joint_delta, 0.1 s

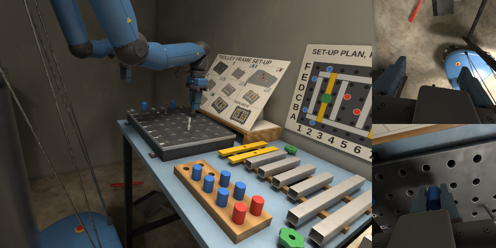R joints -15 22 76 0 -98 18, 552 -93 106, -1 -1 -100, -5 -100 1, 24. L joints 35 13 94 0 -107 -35, 433 464 132, 0 0 -100, 0 -100 0, 94. Torso joints 832. Base. Camera 35 -772 331, 54 77 -34, 83 -55 9

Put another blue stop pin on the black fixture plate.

R443571388503544558489 L500500499501500500500 B500500500
